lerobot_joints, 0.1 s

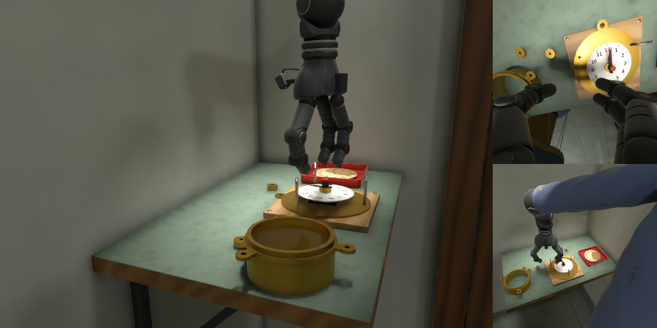R joints 133 16 -114 116 -62 32 -110, 612 45 125, 1 0 -100, 49 -87 1, 67, tips 0 -44 171, 15 46 175, -15 45 175. Torso joints 450. Base. Camera 41 374 279, 92 -31 -23, -33 -94 -3
{"j1.pos": 133.1, "j2.pos": 15.8, "j3.pos": -113.5, "j4.pos": 116.1, "j5.pos": -62.3, "j6.pos": 31.8, "j7.pos": -109.6, "grip.pos": 44, "thumb_x.pos": 0.0, "thumb_y.pos": -44.1, "thumb_z.pos": 170.6, "index_x.pos": 15.2, "index_y.pos": 45.5, "index_z.pos": 175.4, "middle_x.pos": -15.2, "middle_y.pos": 45.5, "middle_z.pos": 175.2, "t1.pos": 450.1, "forward.pos": 0.0, "left.pos": 0.0, "turn_left.pos": 0.0}

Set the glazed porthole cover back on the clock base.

{"j1.pos": 131.3, "j2.pos": 13.4, "j3.pos": -108.4, "j4.pos": 118.2, "j5.pos": -63.8, "j6.pos": 31.0, "j7.pos": -84.3, "grip.pos": 75, "thumb_x.pos": 0.0, "thumb_y.pos": -71.1, "thumb_z.pos": 176.6, "index_x.pos": 15.2, "index_y.pos": 71.5, "index_z.pos": 178.4, "middle_x.pos": -15.2, "middle_y.pos": 71.5, "middle_z.pos": 178.2, "t1.pos": 450.1, "forward.pos": 0.0, "left.pos": -0.1, "turn_left.pos": 0.0}
